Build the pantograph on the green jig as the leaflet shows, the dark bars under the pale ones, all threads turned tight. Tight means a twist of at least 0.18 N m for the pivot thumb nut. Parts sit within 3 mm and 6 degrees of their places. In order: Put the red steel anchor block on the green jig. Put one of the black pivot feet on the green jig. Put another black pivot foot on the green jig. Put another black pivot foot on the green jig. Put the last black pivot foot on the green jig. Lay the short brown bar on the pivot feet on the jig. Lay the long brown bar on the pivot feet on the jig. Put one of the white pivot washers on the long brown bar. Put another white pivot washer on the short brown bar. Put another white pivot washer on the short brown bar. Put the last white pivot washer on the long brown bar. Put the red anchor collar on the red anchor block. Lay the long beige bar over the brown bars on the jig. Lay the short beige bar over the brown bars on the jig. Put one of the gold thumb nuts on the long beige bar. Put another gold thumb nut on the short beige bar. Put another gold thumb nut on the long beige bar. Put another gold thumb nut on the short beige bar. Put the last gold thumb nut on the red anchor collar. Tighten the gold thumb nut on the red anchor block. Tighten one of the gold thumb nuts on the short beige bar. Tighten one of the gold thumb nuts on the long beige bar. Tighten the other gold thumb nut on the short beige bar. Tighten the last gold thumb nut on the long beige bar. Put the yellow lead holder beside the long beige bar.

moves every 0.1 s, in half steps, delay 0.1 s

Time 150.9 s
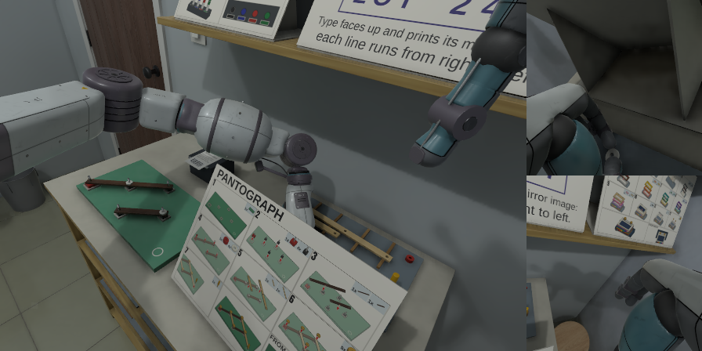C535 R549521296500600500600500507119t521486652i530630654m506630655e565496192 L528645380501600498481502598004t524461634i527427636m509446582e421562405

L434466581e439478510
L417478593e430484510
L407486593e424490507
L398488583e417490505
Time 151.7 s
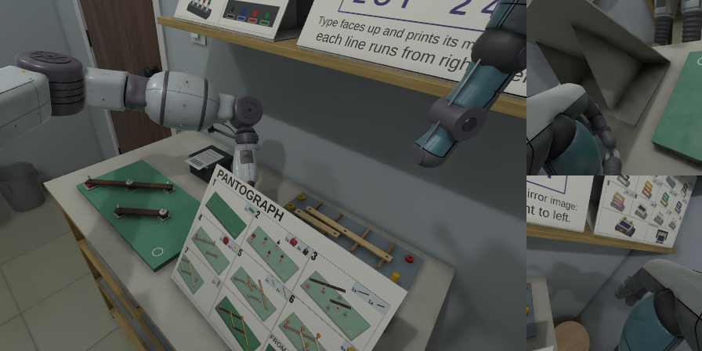C535 R549521296500600500600500507119t521486652i530630654m506630655e565496192 L491635410501600498481502598004t524461634i527427636m509445581e390556408

L368478506e384486479
L368482496
L368488489
L367494485
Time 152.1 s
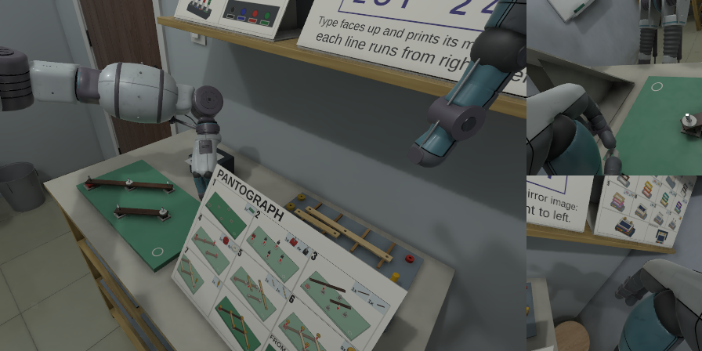C535 R549521296500600500600500507119t521486652i530630654m506630655e565496192 L467631411502600499481501598004t524461634i527427636m509445581e365553403

L367500483
L367506484
L369512483500500502500
L373516484
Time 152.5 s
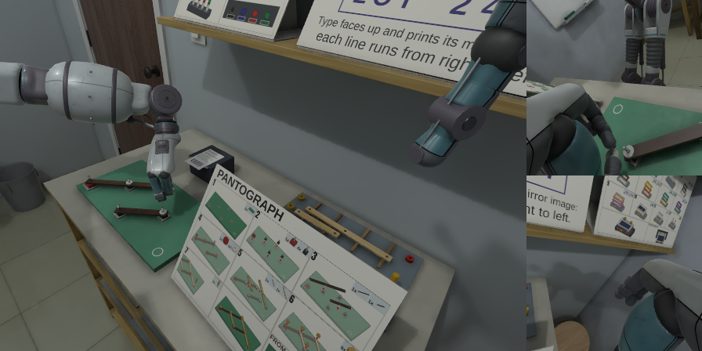C535 R549521296500600500600500507119t521486652i530630654m506630655e565496192 L437631408501600499481501598004t524461634i527427636m509445581e341551393

L378520485e415492442
L397518489499500502500e431500450
L426516492e455502463
L458510497e477498481
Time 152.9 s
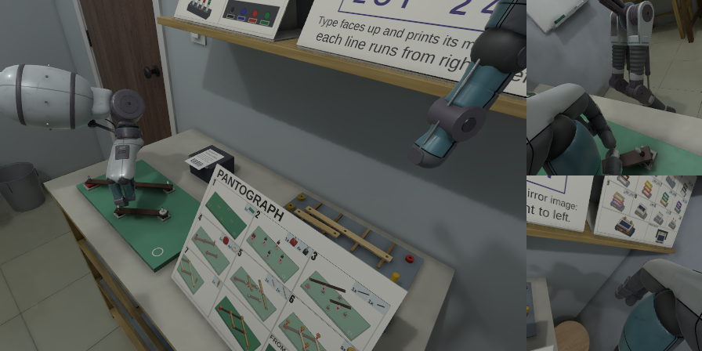C535 R549521296500600500600500507119t521486652i530630654m506630655e565496192 L413634405501600499481501598004t524461634i527427636m509445581e322549381

Le492498494
L498500500
hold
hold
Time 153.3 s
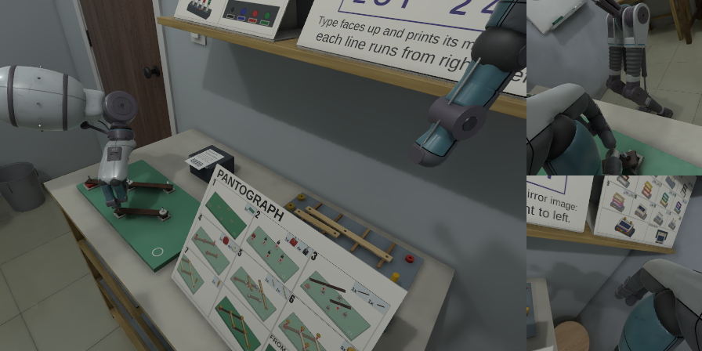C535 R549521296500600500600500507119t521486652i530630654m506630655e565495192 L410636405501600499481501598004t524461634i527427636m509445581e319549378

L495502497506500501500
L490504494511500502500
L488506491513500501500
L490508490515500501500
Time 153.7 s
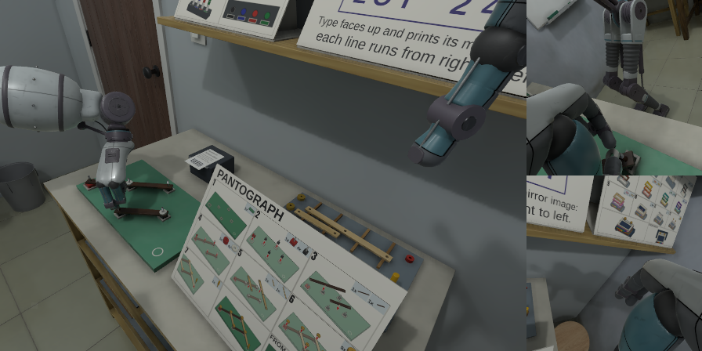C535 R549521296500600499600500507119t521486652i530630654m506630655e565495192 L409636404500600504481496598004t524461634i527427636m509445581e318549377

L494512493517500502500
L497514497519500504500
L501514498
L501514498
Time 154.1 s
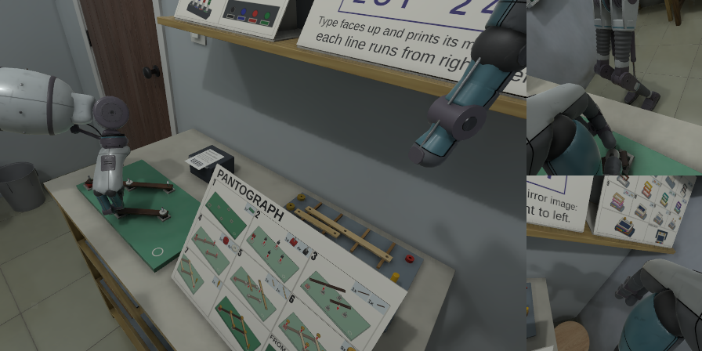C535 R549521296500600500600500507119t521486652i530630654m506630655e565495192 L407639404498599516481484597004t524461634i527427636m509445581e315548374

L500512498
L500512500
L499512502491500498500
L499514504480500494500
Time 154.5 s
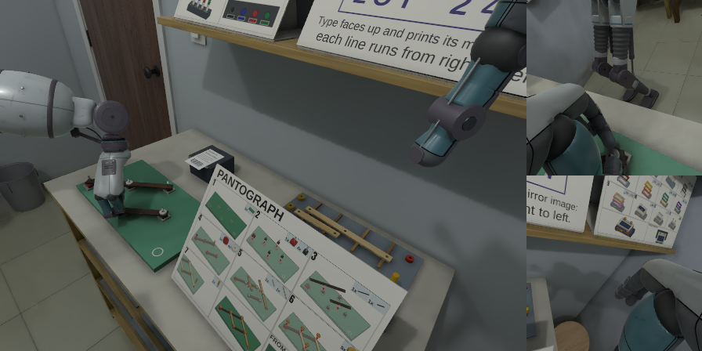C535 R549521296500600500600500507119t521486652i530630654m506630655e565495192 L407641403498599516481484597004t524461634i527427636m509445581e315548374

L499510504474500494500
L499508506474500496500
L501504504483500498500
hold
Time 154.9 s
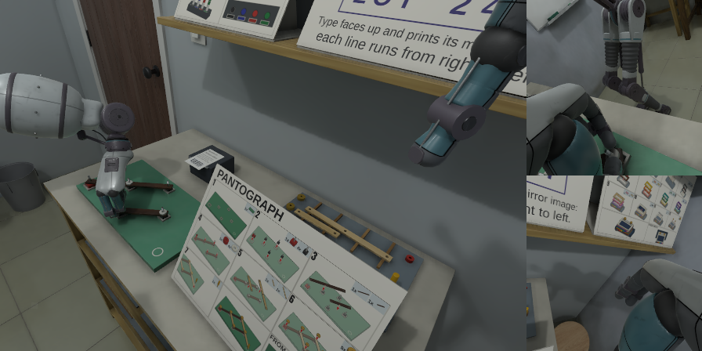C535 R549521296500600500600500507119t521486652i530630654m506630655e565495192 L408643404502600499481501598004t524461634i527427636m509445581e318548378

hold
hold
hold
Lt501497499i501503499
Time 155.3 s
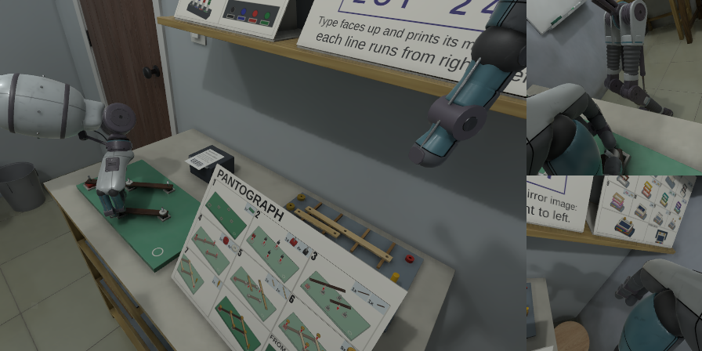C535 R549521296500600500600500507119t521486652i530630654m506630655e565495192 L407643404502600498481503598004t524461634i527427636m509445581e319548378

Lt500499500i500501500
Lt500501500i500499500
hold
Lt500502500i500498500
